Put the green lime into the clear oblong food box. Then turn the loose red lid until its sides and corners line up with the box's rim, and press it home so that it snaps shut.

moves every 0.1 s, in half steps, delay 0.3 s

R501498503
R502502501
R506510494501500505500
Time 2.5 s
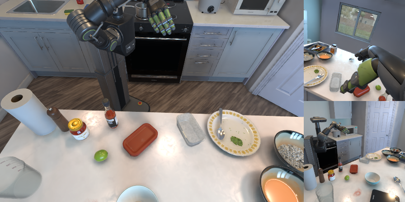C550 R520567399551581470497467406083t516498613i525600610m507602614r489602610l471598591e434569402

R514526485503498514500
R522546471507496523500e507500500
R526568457511494532500e508500498
R526586446514494539500e511502497
R522604434517492545500e516506496
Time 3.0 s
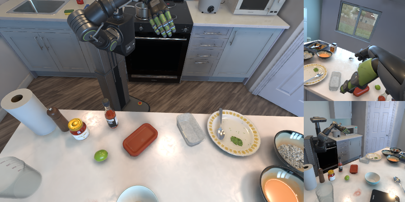C550 R521569398548583471499468405083t516498613i525600610m507602614r489602610l471598591e435569401

R515620422519490549500e518506494
R504628413522490549500e519508493
R487636406525492548500e519508493
R469642397524492545500e519510493
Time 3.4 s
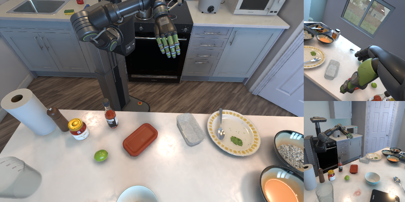C550 R525587387525595482510479403083t516498613i525600610m507602614r489602610l471598591e437570401

R449636392523492542500e517510492
R429630386521494539500e517512492
R411618385518494536500e516512493
R397602385512496533500e513510494
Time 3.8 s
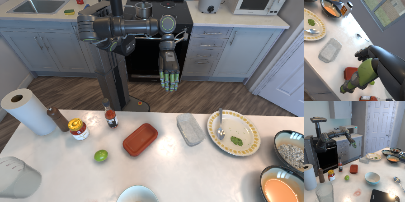C550 R523614368492600499520500402083t516498613i525600610m507602614r489602610l471598591e441571399

R386584388508496529500e511510493
R379562396503496525500e509508496
R377542402499496525500e507508497
R383524412495494523500e507506497
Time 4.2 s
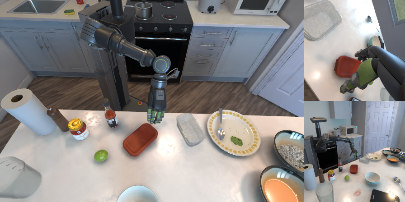C550 R506639345466593511522519404083t516498613i525600610m507602614r489602610l471598591e445574398

R391510424495494520500e507504497
R403498436493496519500e505504499
R422492450492496516500e505504499
R442490465494496513500e503502499
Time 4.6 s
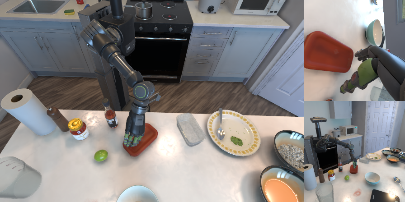C550 R481649324451586511521524405083t516498613i525600610m507602614r489602610l471598591e446576397

R463492480e503502499
R484494492498498503500e502500501
hold
hold
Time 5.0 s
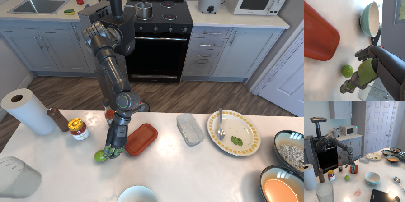C550 R464649313441580507521523405083t516498613i525600610m507602614r489602610l471598591e447576396

hold
hold
hold
hold
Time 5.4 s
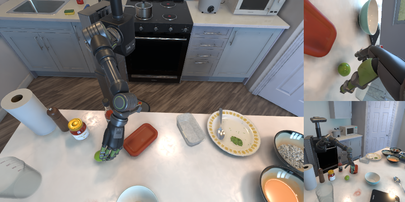C550 R462648311440580506521523405083t516498613i525600610m507602614r489602610l471598591e447576397

R500496504
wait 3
R496502500498502503500t500503500i500497501m500497500r500497501l500498501
R490506494495502509500t500505500i500496501m500495500r500496501l501497502
R482514487492502516500t500505500i500496501m500495500
R478520482491504523500t500506500i500495501m500493500r500494500l500497502
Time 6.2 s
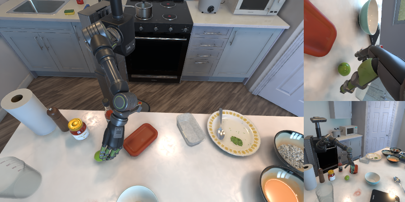C550 R462648312440579506521523405083t516498613i525600610m507602614r489602610l471597591e447576397

R472530481489504526500t500510500i500494502m500489500r500489500l500493503
R469538481487504525500t500511500m500488500r500488500l500491504
R470546488489504522500t500511500i500494502m500488500r500488500l501492503
R474550496493502515500t500510500i500491502m500488500r500488500l501493502
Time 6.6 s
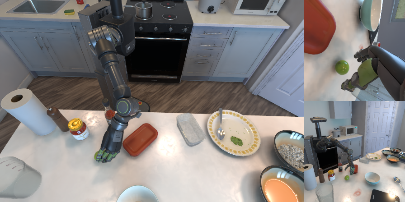C550 R459651309432573504517521404075t516504613i525595611m506596614r489596611l471594593e452579396

R481542500495500509500t500509500i500488502m500495500r500495500l501491502
R486532503497500505500t500508500i500488501m500495500r500495500l500492502
R491516504t500501500i500499500m500498500r500497500
Rt502508498i500498500m500495499r500495500l500496501
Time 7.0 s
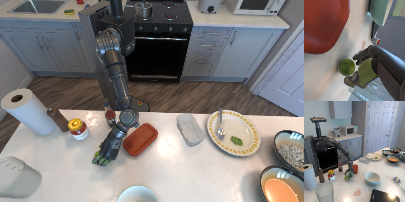C550 R452661306421562501512516402047t516518614i525585613m506579614r489579611l472583597e458587393

Rt503515497i500495500m500493499r500496500l500496501
Rr500497500
R498504503
Rt503515497i500495500m500493499r500499500
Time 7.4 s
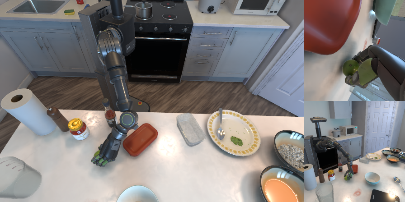C550 R451663306420560500512515402042t515519613i525579614m506577614r489574611l472576599e459589393

Rr500499500l500499500
Rr500499500
hold
R500496504501500498500
R501480505500498496500
R511456509498494492500t503515497
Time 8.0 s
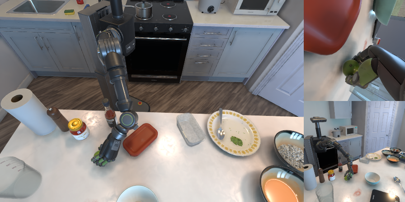C550 R451663306420560500512515402040t514520613i525578614m506576614r489571611l472572599e459589393

R528428512497488486500i499495500r500499500e484438526
R548416522497484482500m500493499e484430535
R567422529496482479500
R583442532496482479500
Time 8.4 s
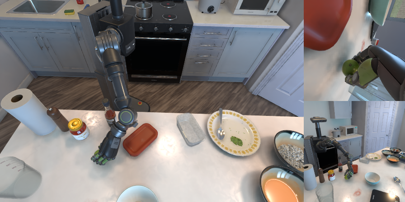C550 R452658306423563497515514402040t516520613i525578614m506576615r489571611l472572599e457585394

R597466533495484481500i500494500
R603482535495484481500
R605488536495484481500l500499500
R604490537497484482500
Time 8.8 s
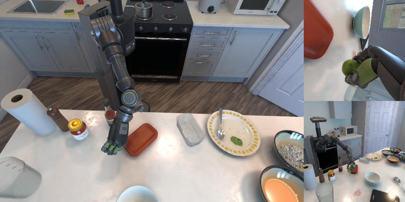C550 R467645311433573486529508405040t516520613i525578614m506576615r489570611l472572599e455572401

R601492538497484482500
R602492536497484482500e529498518
R602492536497486482500
R602490536497486482500
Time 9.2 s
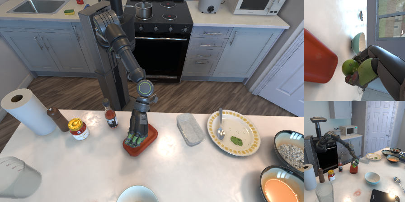C550 R489643318445581477540501408040t516520613i525578614m506576615r489570611l472571599e458569406

R602490536495484481500
R602492536495484481500
R602492536495484481500
R602492536497484482500
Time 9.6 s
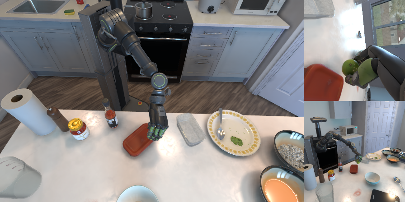C550 R510642325459586470549493413040t516521613i525578614m506576615r489570611l472571599e463569409

R602490536497484482500e536514515
R596496535497484482500
R591506535494484482500
R572516528495486485500
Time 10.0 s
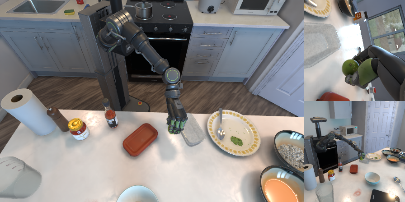C550 R531641332474590464557485419040t516521613i525578614m506576615r489570611l472571599e469571411

R547520519497490489500
R524516510
R509508505499498497500
hold
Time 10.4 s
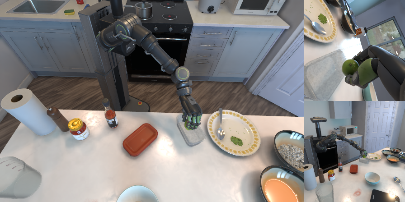C550 R549643337487591460563476426040t516521613i525578614m506576615r489570611l472571599e477575414

hold
hold
hold
hold
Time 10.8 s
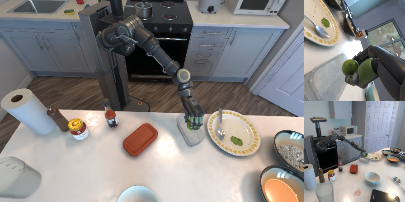C550 R551645338490591459563475427040t516521613i525578614m506576615r489570611l472571599e479577414

R496496502
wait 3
R499510502
R499526502
R500544504
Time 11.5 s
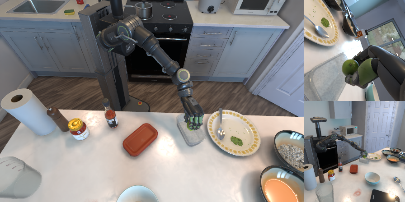C550 R551645338490591459563475427040t516521613i525578614m506576615r489570611l472571599e479577415

R500554504
R500552504
R499544502
R500532504e518520509
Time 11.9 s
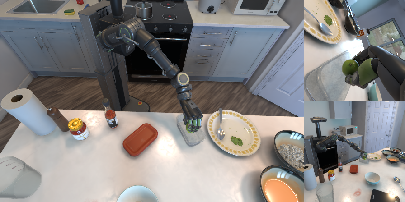C550 R551651338490591460563475427040t516521613i525578614m506576615r489570611l472571599e481579415

R498524503
R500510504t501510499i500498500m500498499r500504500l500503500
Rt501500500i500504500m500506500r500512501l500510498
Rt501493500i500508499m500511499r500515500l500511498
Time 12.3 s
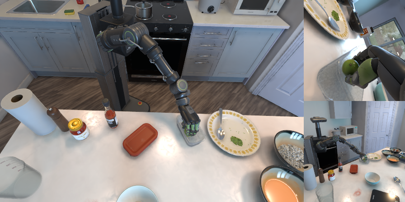C550 R551660338490591459563475427040t516521613i525578614m506576615r489570611l472571599e485584415

Rt501492500i500508499m500511499r500513500l501508498
Rt500492500i500508499m500507500l500507498
Rt500496500i500506499m500502500l500506498
Rt500499500i500503499
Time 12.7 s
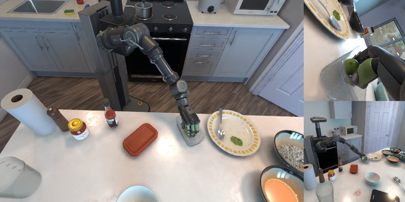C550 R550661338490591459563475427049t516517613i525583614m506584614r489583612l472580598e486585416

Ri500499500
Ri500499500
hold
hold
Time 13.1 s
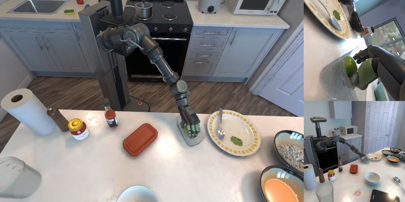C550 R550661338490591459563475427059t516512613i525588613m506588614r489588612l472586596e486585416

R499480502
R499460502t500496500i500504499m500504500r500504500l499504498
R495428501t500491500i500509498m500510500r500510500l499506497
R483412501502498504500t500487500i500513497m500514500r500513498l499510495
R454422495504498509500
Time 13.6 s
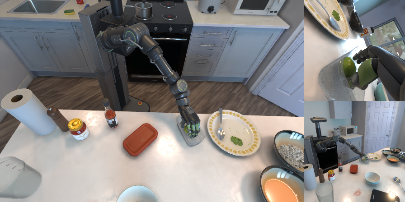C550 R551659338490591459563474427059t516512613i525587613m506588614r489588612l472586596e485584416

R422450490506496513500t500494500l499507496
R401484486505496515500l499505497e440456491
R393506484505496515500e447464496
R388518483506498513500e449470495
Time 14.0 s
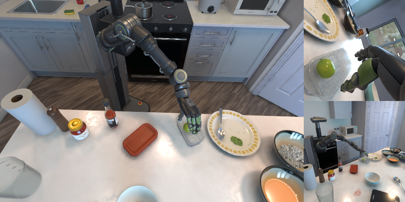C550 R544645337487591461565478427083t516499613i525600610m506602614r489599611l472593593e477575414

R386518484506498513500
R386518484506496513500
R388522483505496515500
R397532484504496512500
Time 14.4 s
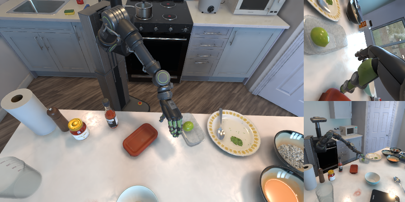C550 R523646333479591464569487428083t516498613i525601610m506602614r489599611l471595592e465567412

R411540488504498512500e485500493
R439540493504498509500e501506494
R464532497502500508500
R484518500
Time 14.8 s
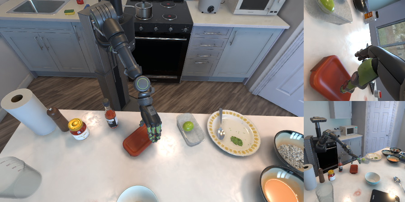C550 R500652329473590466572496430083t516498613i525601610m506602614r489600611l471595592e455564410

hold
hold
R501498503
hold
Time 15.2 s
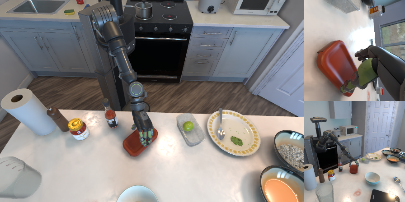C550 R493657328469589467572500431083t516498613i525601610m506602614r489600611l471596592e456565409

R501498503
hold
Rt500499500i500501500
Rt500496499i500505498m500503499r500503499
Rt500491497i500510495m500508496r500507497l499504498
Rt500487494i500513492m500511493r500511494l498507495
Rt500488495i500509494m500510493r500513492l498509494
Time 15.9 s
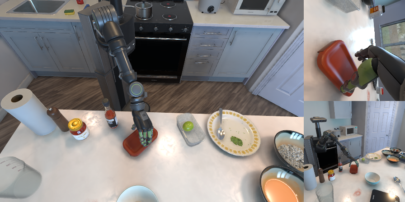C550 R493657328468589467572500430083t516498613i525601609m506602614r489600611l471596592e456565409

Ri500507494m500508494r500511493l498510492
Ri500506495
Rt500499499r500506496l499505495
Ri500502498r500505496
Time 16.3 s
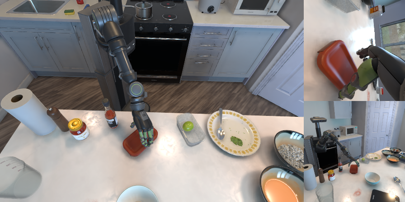C550 R493657328468589467572500430083t516486609i525610605m506612608r489609607l469603587e456565409

R499504502
R499512502r500503497
R501522503r500499499
R502530501500498500500r500503497
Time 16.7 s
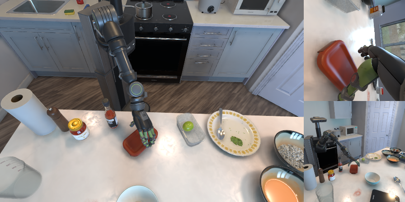C550 R493657328468589467572500430083t516483607i525616600m506617605r489614604l468610581e456565409

R501532503r500503496
R499526502
R499518502t500506501i500493505m500495504r500488506l501495505
R499510502t500511504i500487508m500489508r500492505l503490509
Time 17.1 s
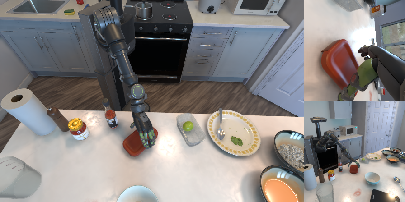C550 R494662328469589467572500431083t516483607i525616600m506617605r489613604l468610581e457567407

R501506503t500512505i500488508m500488508r500491506
Rt500505503i500498501m500499501r500497502l501496503
R501504503t500503500i500498500m500502498r500497501l500499501
R499506502t501511501i500494501m500501497
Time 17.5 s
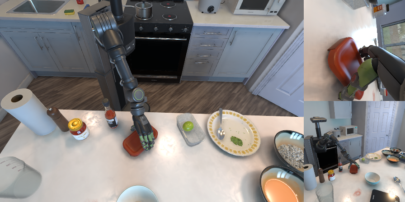C550 R493666328469589467572500431083t516488608i525610605m506613609r489608606l469605586e455570404

Rt501517502i500491503m500497500
hold
R501504503t501517502i500490504m500496502r500496502l501497502
R502504501t501516501
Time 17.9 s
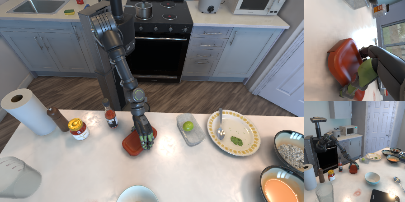C550 R493667328469589467572500431083t515491610i524606606m506609610r489603609l470601589e455570403

Rr500495502
Rt502515501i501488504
hold
R502502501
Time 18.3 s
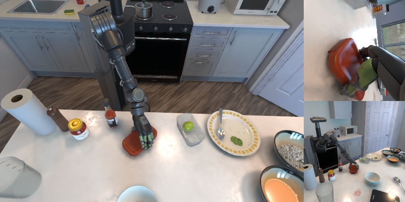C550 R493667329469589467572500431083t515495611i524607606m506605611r489604609l471598591e455570403

R502488501500498500500
R503470502499494502500
R510444503494484506500
R514428508488474509500
R520422512485466509500
R526428511489462507500t499513500m500498500r499494502
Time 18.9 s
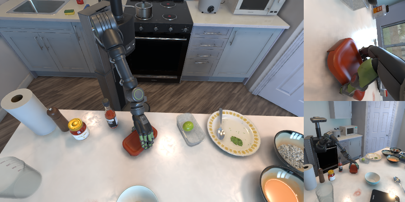C550 R494664328469589467574500432083t517495611i525606606m506605611r489604609l471597591e456568405

R542444512492460505500
R557462514493460503500
R573480519496462502500
R580488518497462501500
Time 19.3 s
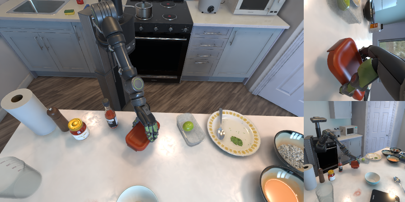C550 R498650330473584453587500450083t517495611i525606606m506605611r489604609l471597591e455562413

R585494522500462500500t498512500m500498501r501495502
R585494522503462499500e531520488
R584496520504462500500e540524492
R585494519505460499500t498512500i500487505r500492503e542530488
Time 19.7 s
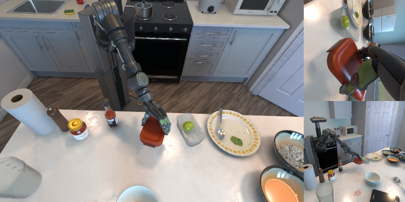C550 R512645332486582445597500475083t517495611i525607606m506605611r488604609l471597591e456562414

R586494517505460499500
R585494519508462498500
R580502518509464501500
R571506515511466502500
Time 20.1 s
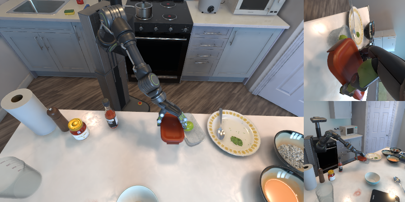C550 R529644336501584445600501503083t516495611i525607606m507605611r489604609l471597591e464566412

R554510512511474502500
R533510508509484501500
R515506507504492500500
hold
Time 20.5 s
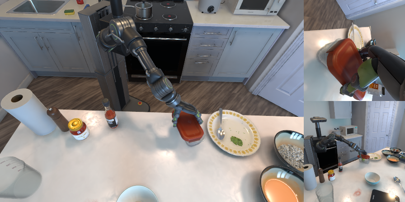C550 R546645340514587453596501529083t516495611i525607606m507605612r489604609l471597591e473577408

hold
hold
hold
R502502501503502502500
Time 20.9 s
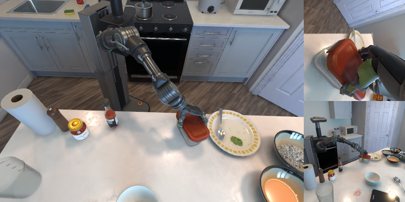C550 R551647340516589458593500536083t516495611i525607606m507605612r489604609l471597591e476583406

R503508502504502505500t499511500
R503512502505502508500
R502512504505502508500
R502514504502502508500
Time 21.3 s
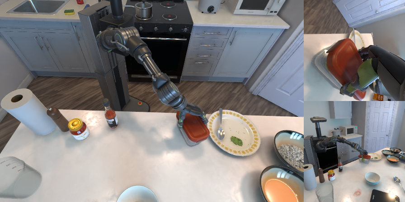C550 R551647340515590459594501535083t516495611i525607606m507605612r489604609l471597591e476584406

R502516504498500511500
R502514504
R500512504
R495508501
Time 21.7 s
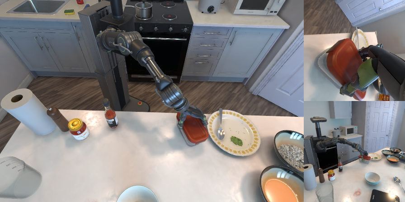C550 R552650340509591461594505534083t516495611i525607606m507605612r489604609l471597591e478588405

R489502498
R491502499501500494500
R495504501503502488500
R496506502504502486500
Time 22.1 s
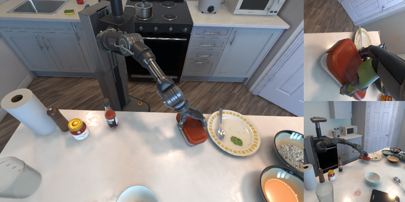C550 R551653340507591460594508535083t516495611i525607606m507605612r489604609l471597591e480590406

R496508502505500489500
R498514503
R499520502
R501522503
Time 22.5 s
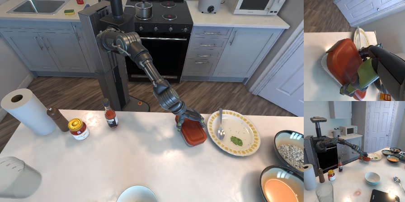C550 R550655340514591462594500534083t516495611i525607606m507605612r489604609l471597591e477588404

R499530502t501511500i499487504m500497501r500492503
R499534502
R499536502
R500536500t503516501i501489504m500499500r500496502
